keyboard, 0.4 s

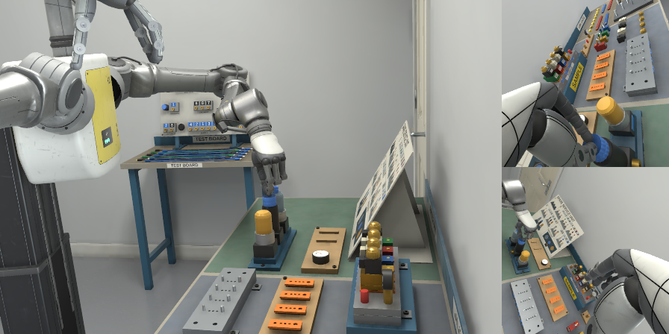R -218 13 857, 0 100 0, 93 0 36, 104, tips 9 -10 133, 25 112 135, 7 113 135, -11 113 131. L 14 375 1267, 2 100 0, -36 1 93, 0, tips 17 -41 131, 18 -57 132, 7 -47 77, -11 -44 68. Base. Camera 535, -2 24 97, 100 8 0

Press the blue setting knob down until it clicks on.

R> d2 f1 s1 L> d1 r12 s1 z31 thumb -2 21 1 index -2 -21 1 middle 0 0 2 ring 0 0 1
